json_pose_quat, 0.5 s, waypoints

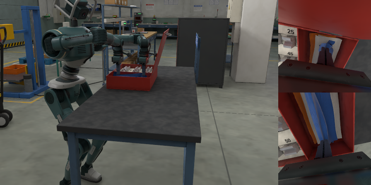R 287 131 101, 0 -1 -100, 29 -96 1, 2. L 460 186 101, 0 0 -100, 29 -96 0, 2. Base. Camera 1298 -1447 503, -45 85 -28, 88 47 1
{"right": {"position": [0.287, 0.131, 0.101], "rotation": [0.006, 0.989, 0.148, -0.003], "gripper": 0.002}, "left": {"position": [0.460, 0.186, 0.101], "rotation": [0.001, 0.989, 0.146, 0.001], "gripper": 0.002}, "base": [0.000, 0.000, 0.000]}

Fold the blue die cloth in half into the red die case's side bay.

{"right": {"position": [0.279, 0.156, 0.070], "rotation": [0.006, 0.989, 0.148, -0.004], "gripper": 0.000}, "left": {"position": [0.453, 0.213, 0.071], "gripper": 0.000}}
